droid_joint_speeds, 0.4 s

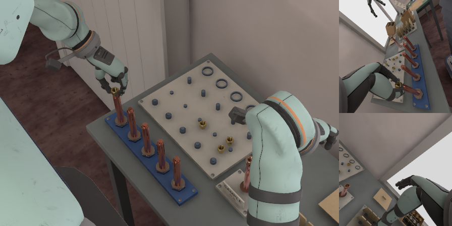R joints 31 13 -18 121 62 -142 86, 449 -130 269, 0 0 -100, 100 0 0, 81, tips 13 -10 103, 18 89 104, 3 90 105. L joints 42 87 -80 115 94 -18 -20, 347 314 119, 0 1 -100, -61 79 0, 5, tips 14 -26 104, 14 -51 105, 6 -37 55. Torso joints 377. Base. Camera 2 -404 998, 35 52 -78, 79 -61 -4

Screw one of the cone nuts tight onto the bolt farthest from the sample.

[0.00, 0.01, 0.00, -0.01, 0.00, 0.02, -0.01, 0.00, 0.000, 0.000, 0.000, 0.000, 0.000, 0.000, 0.000, 0.000, 0.000, -0.14, -0.42, 0.59, -0.67, 1.63, -1.79, -2.03, 1.00, 0.000, 0.000, 0.000, 0.000, 0.000, 0.000, 0.000, -0.003, -0.004, 0.001, 0.000, 0.000, 0.000]
